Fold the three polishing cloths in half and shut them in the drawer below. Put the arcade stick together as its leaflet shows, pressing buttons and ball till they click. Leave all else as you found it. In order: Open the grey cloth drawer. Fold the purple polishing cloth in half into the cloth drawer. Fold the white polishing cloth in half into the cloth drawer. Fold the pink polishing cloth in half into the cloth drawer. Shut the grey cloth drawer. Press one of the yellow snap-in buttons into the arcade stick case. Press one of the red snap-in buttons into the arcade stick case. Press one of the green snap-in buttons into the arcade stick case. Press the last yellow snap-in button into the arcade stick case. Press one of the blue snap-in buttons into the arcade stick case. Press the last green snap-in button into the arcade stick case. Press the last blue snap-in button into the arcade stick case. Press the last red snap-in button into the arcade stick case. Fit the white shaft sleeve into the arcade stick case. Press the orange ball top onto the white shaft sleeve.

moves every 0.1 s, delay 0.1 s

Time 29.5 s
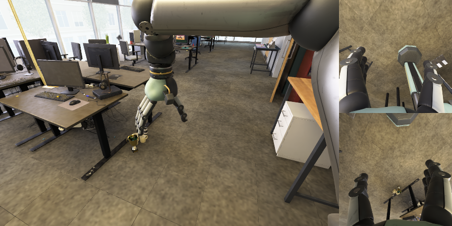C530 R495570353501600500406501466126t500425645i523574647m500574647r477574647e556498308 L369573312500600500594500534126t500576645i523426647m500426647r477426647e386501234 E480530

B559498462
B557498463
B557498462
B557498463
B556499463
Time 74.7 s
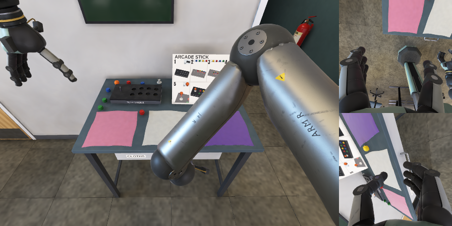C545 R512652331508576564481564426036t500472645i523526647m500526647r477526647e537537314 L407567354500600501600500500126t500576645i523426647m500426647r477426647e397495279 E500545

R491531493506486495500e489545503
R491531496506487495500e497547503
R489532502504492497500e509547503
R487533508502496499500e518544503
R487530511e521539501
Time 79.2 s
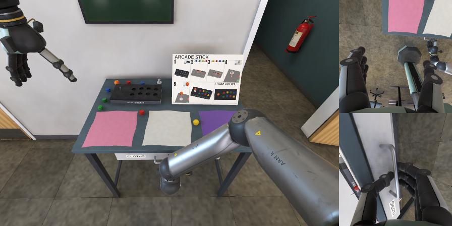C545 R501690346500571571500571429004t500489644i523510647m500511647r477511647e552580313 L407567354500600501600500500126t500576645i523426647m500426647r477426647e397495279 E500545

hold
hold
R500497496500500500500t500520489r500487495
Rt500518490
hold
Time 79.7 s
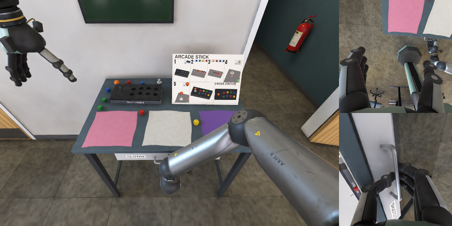C545 R501690347501571571499571429000t500493642i523507646m500508646r477508645e551580313 L407567353500600500600500500126t500576645i523426647m500426647r477426647e397495278 E500545

R500496493
R500496490e505504499
R500496487e509508498
R500496484e509508498
R500496482e507509497
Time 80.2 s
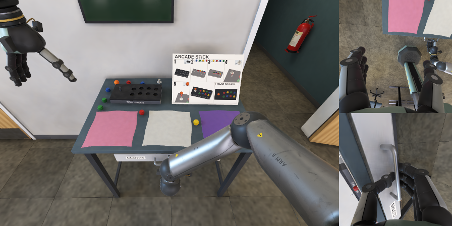C545 R501690344501571571499571429000t500495641i523506646m500507645r477507645e553582312 L407567353500600500600500500126t500576645i523426647m500426647r477426647e397495278 E500545

R500495481t500515492i500486494m500487495r500489495
R500495479i500486493m500488495
R500495478
R500496477i500485493m500486494r500488495
R500496476
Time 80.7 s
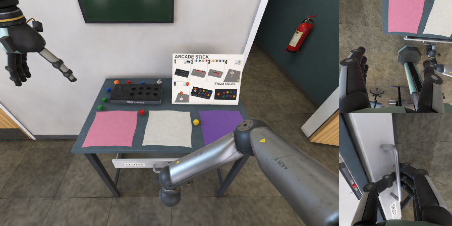C545 R501690335501571571499571429000t500496641i523505646m500508646r477506645e556588310 L407567353500600500600500500126t500576645i523426647m500426647r477426647e397495278 E500545

R500495476
R499495477
R499496477
R500496477500500500500
R500495476
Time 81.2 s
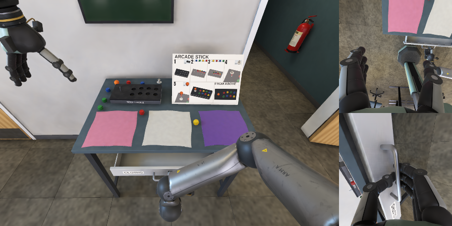C545 R501690325501571571499571429000t500496642i523504646m500507647r477505646e559596306 L407567353500600500600500500126t500576645i523426647m500426647r477426647e397495278 E500545

R499495477
R499496476e516526480
R500496477t500516491i500484492m500485493r500488494e519524479
R500496476e515522480
R499496477e509519481
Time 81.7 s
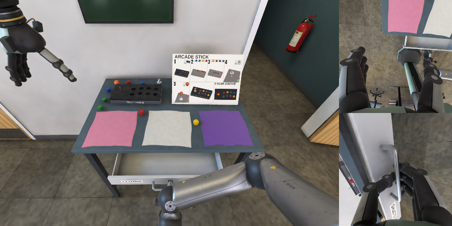C545 R501690314501571571499571429000t500496642i523504646m500507647r477505646e566609297 L407567353500600500600500500126t500576645i523426647m500426647r477426647e397495278 E500545

R499495477e509518481
R499495477e508517481
R499496477e506515482
R499496477e506514482
R499495479e506513484
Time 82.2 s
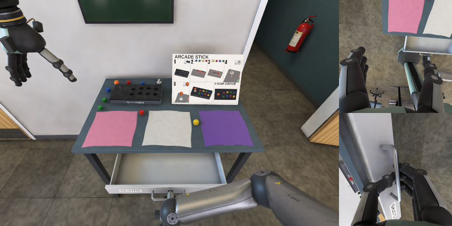C545 R501690304501571571499571429000t500496642i523504646m500507647r477505645e569618288 L407567354500600500600500500126t500576645i523426647m500426647r477426647e397495279 E500545

R499495481500500500500e505510486
R499495484e503508489
R499496486
R499496490t500519488
hold
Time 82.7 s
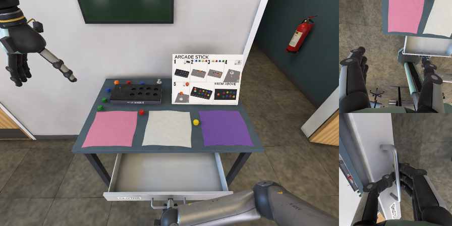C545 R501691297501571571499571429000t500496642i523504646m500507647r477504645e571622282 L407567354500600500600500500126t500576645i523426647m500426647r477426647e397495279 E500545

hold
hold
R499496493
R499496490
R499495488
R499495488
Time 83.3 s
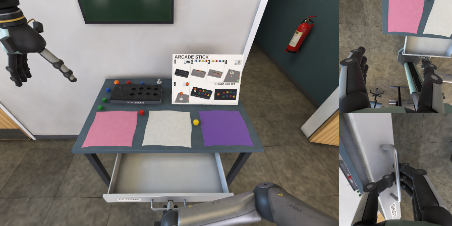C545 R501691296501571571499571429000t500497642i523503646m500508647r477504645e571623281 L407567354500600500600500500126t500576645i523426647m500426647r477426647e397495279 E500545

R499496488
R499496487
R499495486
R499495487
R499496488
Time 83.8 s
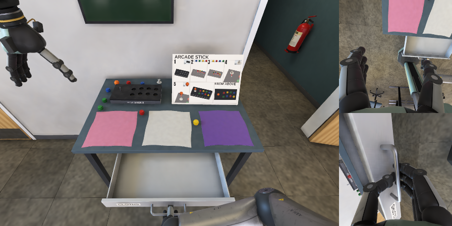C545 R501691291501571571499571429000t500497642i523504646m500508647r477504645e571625278 L407567354500600500600500500126t500576645i523426647m500426647r477426647e397495279 E500545

R499496487
R499496487i500486493r500490496
R499496487
R498496487
R498496487
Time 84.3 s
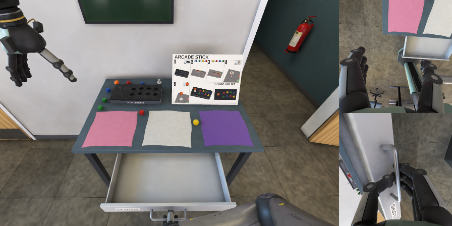C545 R501691286501571571499571429000t500497642i523504646m500508647r477504645e571628275 L407567354500600500600500500126t500576645i523426647m500426647r477426647e397495279 E500545

R499495487
R499495487
R498496487m500484492
R498496487r500490495
R498496487t500518489
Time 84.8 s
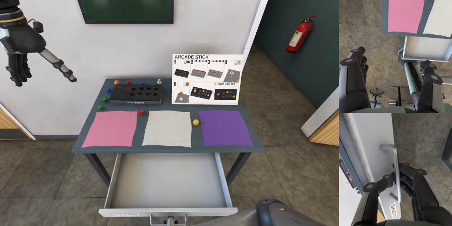C545 R501691282501571571499571429000t500497642i523503646m500508647r477504646e571629272 L407567354500600500600500500126t500576645i523426647m500426647r477426647e397495279 E500545

R498496487
R498496488
R498496489
R498495491
hold
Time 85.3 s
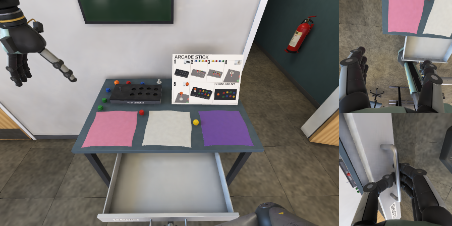C545 R500691277501571571499571429000t500497641i523503646m500508647r477504645e571630270 L407567354500600500600500500126t500576645i523426647m500426647r477426647e397495279 E500545

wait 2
Rt500509495i500493497m500492497r500495498
Rt500499500i500499500m500499500r500499500
Ri500501500m500501500r500501500
hold
R499497497t500500499i500499499r500499499
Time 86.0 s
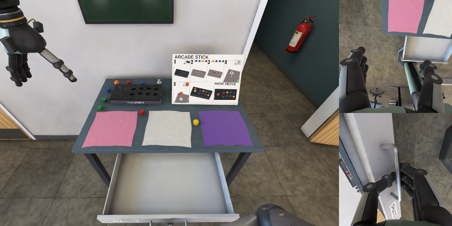C545 R500690277501571571499571429000t500495642i523507647m500510648r477507647e571630270 L407567354500600501600500500126t500576645i523426647m500426647r477426647e397495279 E500545

Rt500499499i500499498m500501499r500499498
Rt500495500i500503498m500504499r500503498
Rt500487502i500510499m500508500r500509499
Rt500482503i500514499m500510500r500514500
Rt500483503i500518499m500511500r500517500
Rt500488501i500511500m500509499r500512500
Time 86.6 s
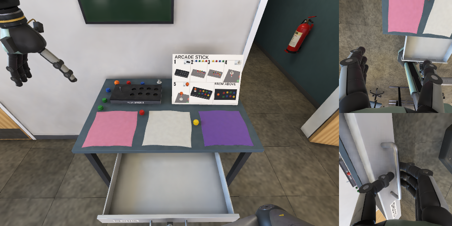C545 R500690277501571571499571429018t500482644i523518646m500518647r477518646e571631269 L407567354500600501600500500126t500576645i523426647m500426647r477426647e397495280 E500545

Rt500494501i500505501r500505501
Ri500500501r500500501
Rt500498500m500501500
hold
hold
Rt500497501
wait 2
Rt500497501
hold
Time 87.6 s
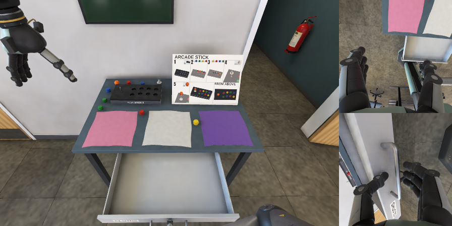C545 R500690277501571571499571429033t500474645i523525647m500525646r477525647e571631269 L407567354500600501600500500126t500576645i523426647m500426647r477426647e397495280 E500545

Rt500496501
R501497497
R501492492
R502487490498500500500
R504483490496500500500t500501500
R506480495493500500500
R509479500489500500500
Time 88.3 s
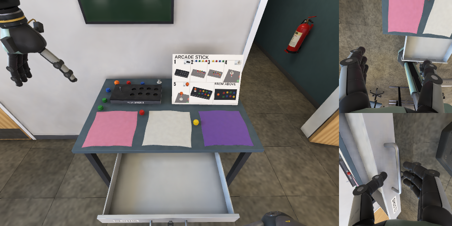C545 R501685273501573568499568427036t500471646i523525647m500525646r477525647e575632265 L407567354500600501600500500126t500576645i523426647m500426647r477426647e397495280 E500545

R511479504487500500500
R511479505487500500500
R512479508488500501500
R515481513490499501500
R519483520492499500500
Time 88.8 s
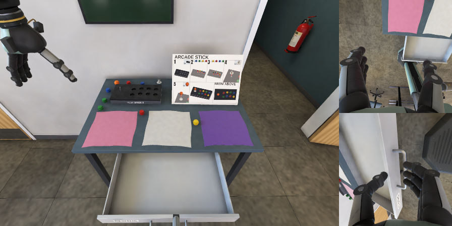C545 R507673276501588547499547412035t500472646i523525647m500525646r477525647e591633244 L407567354500600501600500500126t500576645i523426647m500426647r477426647e397495280 E500545

R522485525494500500500
R522486525495500500500
R521487524496499500500
R516490519497499500500
R512493514498500500500
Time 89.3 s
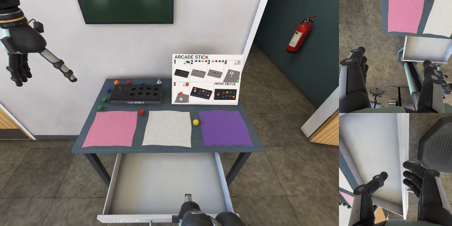C545 R516666287500593536499536407035t500472646i523525647m500525646r477525647e591634226 L407567354500600501600500500126t500576645i523426647m500426647r477426647e397495280 E500545

R507495508499500500500
hold
hold
hold
hold
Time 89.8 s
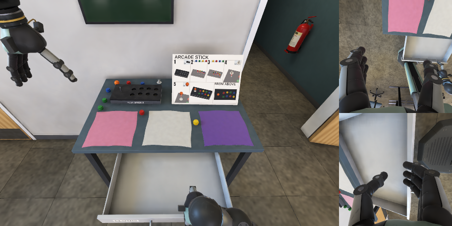C545 R520664292500594534499534406035t500472646i523525647m500525646r477525647e587635220 L407567354500600501600500500126t500576645i523426647m500426647r477426647e397495280 E500545

hold
R500500499
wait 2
R500500499
Re511498512
Re522494524
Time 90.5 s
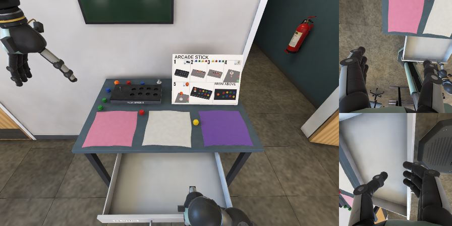C545 R520664292500594534499534406035t500472646i523525647m500525646r477525647e590634223 L407567354500600501600500500126t500576645i523426647m500426647r477426647e397495280 E500545

R501499500e524491529
Re522490530
Re519489530
Re516489530
Re513488531
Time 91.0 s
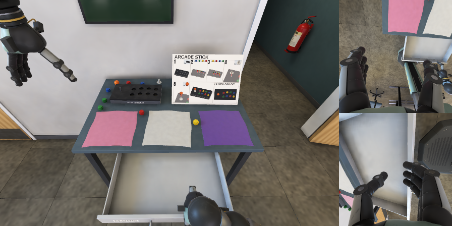C545 R520664292500594534499534406035t500472646i523525647m500525646r477525647e602629239 L407567354500600501600500500126t500576645i523426647m500426647r477426647e397495280 E500545

Re510489531
Re508488532
Re505488531
Re502488530
Re500487531
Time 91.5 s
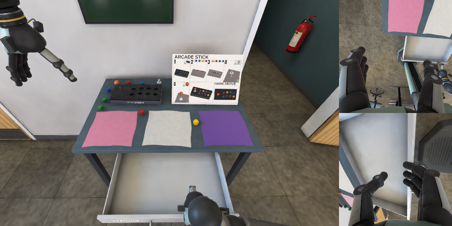C545 R520664292500594534499534406035t500472646i523525647m500525646r477525647e606623254 L407567354500600501600500500126t500576645i523426647m500426647r477426647e397495280 E500545

R500499499e498487532
Re495487532
Re493486532
Re490485532
Re488485532
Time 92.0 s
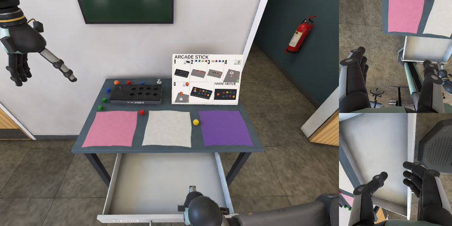C545 R520664292500594534500534406035t500472646i523525647m500525646r477525647e604613276 L407567354500600501600500500126t500576645i523426647m500426647r477426647e397495280 E500545

Re485484532
R499499499e482483532
Re479482532
Re477481531
Re477482527
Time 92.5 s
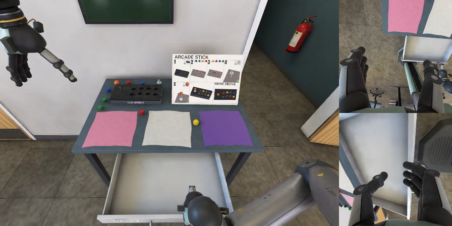C545 R520664292500594534499534406035t500472646i523525647m500525646r477525647e597605290 L407567354500600501600500500126t500576645i523426647m500426647r477426647e397495279 E500545

hold
hold
hold
hold
hold
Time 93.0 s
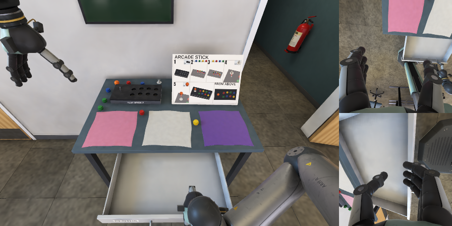C545 R520664292500594534500534406035t500472646i523525647m500525646r477525647e591600297 L407567354500600501600500500126t500576645i523426647m500426647r477426647e396495279 E500545

Re505505495
Re515513483
Re522519472
Re522520468
Re520520467
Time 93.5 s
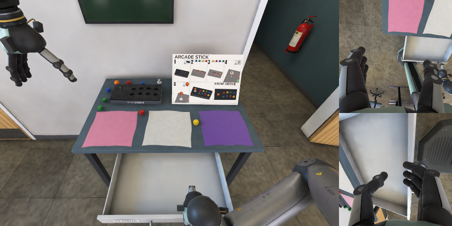C545 R520664292501594534500534406035t500472646i523525647m500525646r477525647e596605290 L407567354500600500600500500126t500576645i523426647m500426647r477426647e397495279 E500545

Re517519467
R501500499e514517467
Re512516467
Re509516467
Re507516467
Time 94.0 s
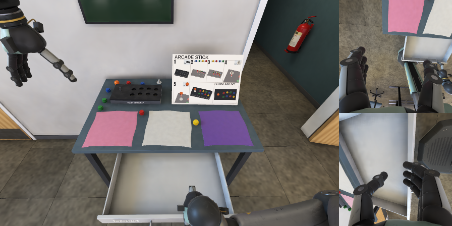C545 R520664292500594534500534406035t500472646i523525647m500525646r477525647e604614273 L407567354500600501600500500126t500576645i523426647m500426647r477426647e397495280 E500545

Re504515467
Re502514468
Re500514468
Re497513468
Re495513468
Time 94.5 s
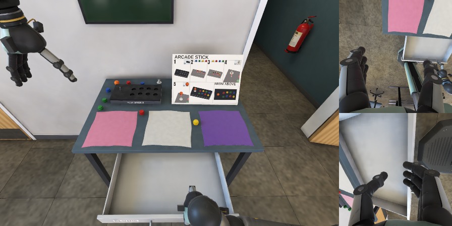C545 R520664292500594534500534406035t500472646i523525647m500525646r477525647e605624252 L407567354500600501600500500126t500576645i523426647m500426647r477426647e397495280 E500545

Re493512469
Re491512470
R501500499e488512470
Re485512469
Re482511470
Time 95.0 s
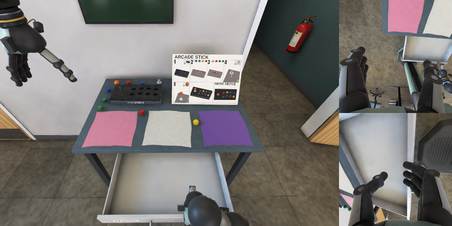C545 R520664292500594534500534406035t500472646i523525647m500525646r477525647e601629239 L407567354500600500600500500126t500576645i523426647m500426647r477426647e397495280 E500545

Rt500498499i500502500m500502500r500503500e483509475 L500501497t500497500i500503500m500503500r500503500
R500500500501501501500t500495499i500506500m500506500r500506500e490505485 L498506493500499500500t500494500i500506500m500506500r500506500e496499495
R500500501502501502500t500493500i500508500m500508500r500508500e497501493 L496512488t500491500i500509500m500509500r500509500e492497489
R500499502502500503500t500494500i500506500m500506500e502499497 L494518483500498500500t500490500i500510500m500510500r500510500e487499485
R499499503502500504500e505498499 L492524478500497500500t500490500i500510500m500510500r500510500e480505484
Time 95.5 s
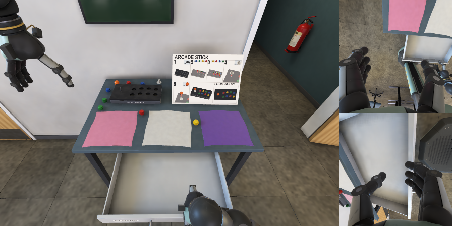C545 R520664293498593536498536407047t500467645i523532647m500532647r477532647e596632227 L405572350500600500600500502114t500567645i523436647m500436647r477436647e393495275 E500545

R499500504503501505500r500501500 L490530473500497500500t500492500i500511500m500511500r500511500
R499500505504501505500 L488534470500497500500t500494500i500511500m500511500r500511500
R498500506504500505500 L488536469500496500500t500494500i500511500m500511500r500511500e475512480
R499500506503500506500 L488536469500496500500t500493500i500511500m500511500r500511500e478512480
R500501506503501506500 L489536469500496500500t500492500i500511500m500511500r500511500e475519481
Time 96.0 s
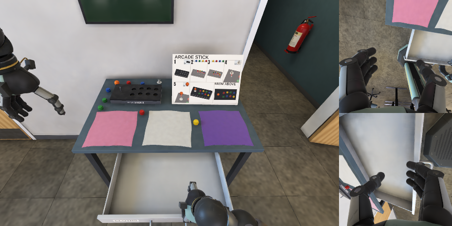C545 R519664296490591541494540409050t500465645i523533647m500533646r477533647e601630229 L399589336500600500600500508090t500558646i523450647m500450647r477450647e381500266 E500545

R499501505504501506500 L489536468500496500500t500492499i500511500m500511500r500511500
R498500506504501506500 L488536469500496500500t500491499i500512500m500512500r500512500
R498500506504501506500 L488537469500496500500t500490500i500505500m500505500r500505500
R497500506504500506500 L488536468500496500500t500490500i500505500m500505500r500505500e484518481
R497500506504500506500e524475540 L488536468499496500500t500490500
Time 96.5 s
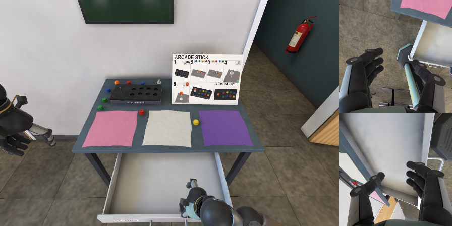C545 R517665300481586548487546412050t500465645i523533647m500533646r477533647e612621240 L392612318500600500599500516063t500545645i523464647m500464647r477464647e366515253 E500545

R496500504503500507500e522469548 L488535469500496501500t500490500
R500501504503500506500e519466548 L488536468500496501500t500495499i500504499m500504499r500504499
R500502504503501506500e513470538 L487536468500496500500t500500499i500501500m500501500r500501500
R500503504503501506500e507479525 L488537468500496500500t500498500e490523478
R501501504503501505500e504487512 L488535468500497501500t500497500i500499500m500499500r500499500e498504483
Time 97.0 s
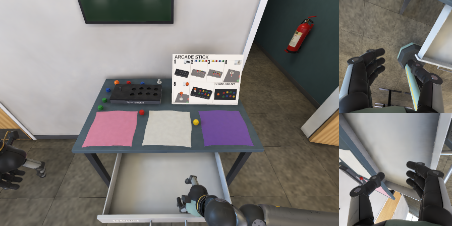C545 R516665303473581553481549415050t500465645i523533647m500533646r477533647e620608260 L385631303501600500597499523052t500538645i523468647m500468647r477468647e358529242 E500545

R502500506504500506500e504493504 L488535467500497501500e500496488
R502499508504500506500e504495500 L488536468500496500500t500498500e501495492
R501498509503500505500e504494501 L488537468500496500500
R500497511499499501500e504490507 L488536469500496500500
R504497513496499498500e503486514 L494531476500495500500
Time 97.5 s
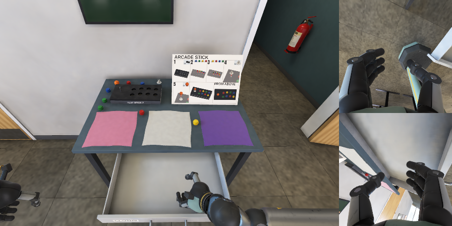C545 R516665308466575557476551418050t500465645i523533647m500533646r477533647e622603264 L378651287500600500596500530050t500535645i523467647m500467647r477467647e357529236 E500545

R508496514495499496500e500483522 L505521490500492501500
R509495515495498496500e496484526 L517511505500489501500
R509495516494498496500e492488525 L529503519500487500500
R509496516494498496500 L537498528500486500500
R509495516494498496500 L539496531500485501500
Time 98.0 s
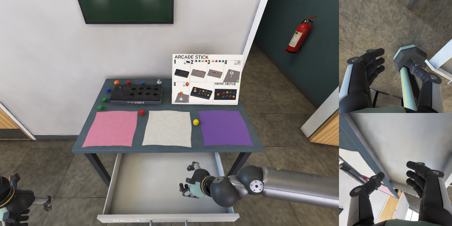C545 R519663317469582549482545413050t500465645i523533647m500533646r477533647e622596274 L386660288500600500588500547050t500535645i523467647m500467647r477467647e355540237 E500545

R508495515494499496500 L535496528500486501500e505580516
R506496511496499497500 L527496521500490501500e508556519
R505497508497499497500 L520497516500493500500e508528522
R504497505498499498500 L517497512500494500500e506509523
R503497506498499499500 L517497512500494500500e505501524
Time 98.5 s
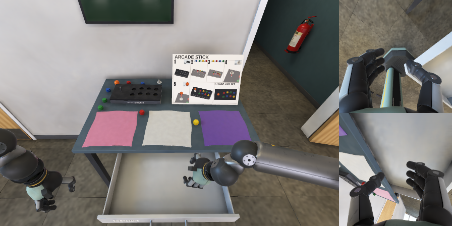C545 R523661323473587542486539409050t500465645i523533647m500533646r477533647e618592282 L401658301500600500576500565050t500535645i523467647m500467647r477467647e356570245 E500545

R504498507498499498500 L518498513500493500500e506500526
R504497509497499498500 L520497516500492500500e508499530
R505496510497499498500 L523497519500491501500e510500534
R506495510497499497500 L525496520500490501500e513498537
R506494512496499497500 L531496525500488500500e517497542
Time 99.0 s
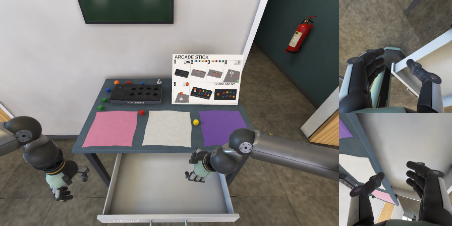C545 R525660328476590537489535407050t500465645i523533647m500533646r477533647e616589286 L412657310500600500566500575050t500535645i523467647m500467647r477467647e360570260 E500545

R507493514495499497500 L536495528500486500500e522496546
R507492515494499496500 L540494528500487501500e526494548
R507491515494499496500e490484517 L542492526500488501500e529491546
R507491514495499496500e491478518 L543491523500490500500e531486543
R506489513495499496500e491476517 L543490521501491500500e532480542
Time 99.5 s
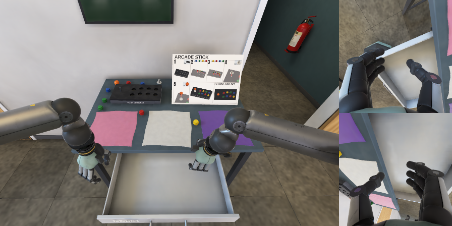C545 R529656336481594527493526404050t500465645i523533647m500533646r477533647e612583293 L433654324500600499546501589050t500535645i523467647m500467647r477467647e372567284 E500545

R506488512495499496500e490476516 L544489521501491500500e536476540
R506488512495499496500e489475516 L544489521500490500500e541473536
R506489512494499496500e489476515 L543490520500491500500e543472534
R506488513494500497500e488476514 L543490521501491500500e545472530
R505488513495500496500e487476513 L543490521501491500500e547474525
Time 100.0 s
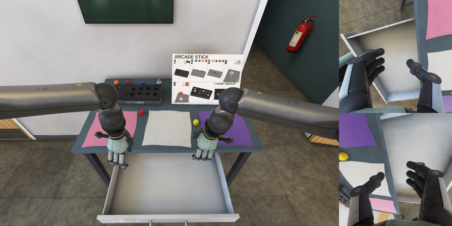C545 R532650343488598517496516401050t500465645i523533647m500533646r477533647e607569301 L457649336500600500530500595050t500535645i523467647m500467647r477467647e393553305 E500545

R505488512495499496500e486477512 L543490521500491500500e547484521
R505488512495499496500e485477511 L543490521500491500500e546488517
R506488512495499496500e484477511 L543490521500491500500e547490514
R505488512495499496500e483478510 L542490520501491500500e545494511
R505490511495500497500e482480509 L538491518501492499500e524499506
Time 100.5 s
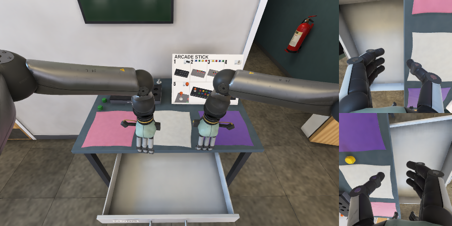C545 R536644351496600506499506400050t500465645i523533647m500533646r477533647e598554308 L483643349499600499511501599050t500535645i523467647m500467647r477467647e424543316 E500545

R504491509496500497500e482483509 L533492516501493499500e536501505
R502492507497499497500e486488506 L526494512500495501500e535501504
R502494505498499498500e487491505 L520494509500496500500
R502496503499500499500e491492503 L512497505
Re494496502 L505498502501499500500
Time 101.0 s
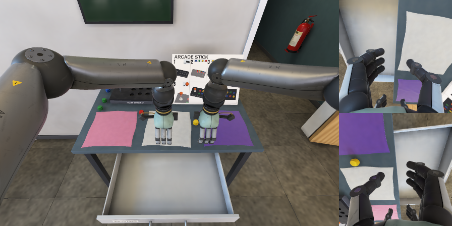C545 R538641355500600500499500400050t500465645i523533647m500533646r477533647e592548310 L495641355500600499502501600050t500535645i523467647m500467647r477467647e436543318 E500545

hold
R499499499500500500500
hold
hold
hold
L499499498
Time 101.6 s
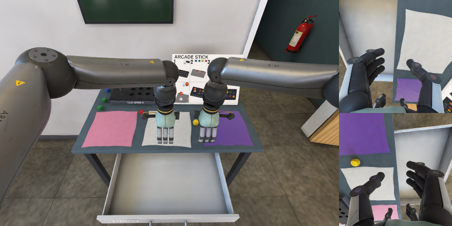C545 R538641355500600500499500400050t500465645i523533647m500533646r477533647e592546310 L496641356500600500501500600050t500535645i523467647m500467647r477467647e438543318 E500545

R499498498
hold
R499499499
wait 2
B502497500
B506490500
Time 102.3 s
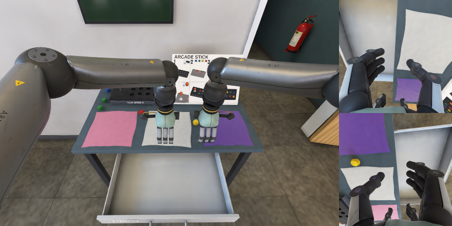C545 R538640355500600500499500400050t500465645i523533647m500533646r477533647e592546311 L497640356500600500501500600050t500535645i523467647m500467647r477467647e439543318 E500545

L500499499 B512479500
B519469500
B525460500
B528454499
B531449499
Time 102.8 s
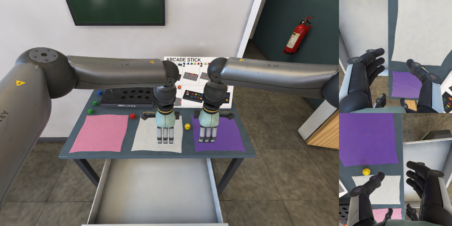C545 R538641355500600500499500400050t500465645i523533647m500533646r477533647e592547311 L497641356500600500501500600050t500535645i523467647m500467647r477467647e439543318 E500545

B532447500
B534445500
B532447500
B530451500
B526457500
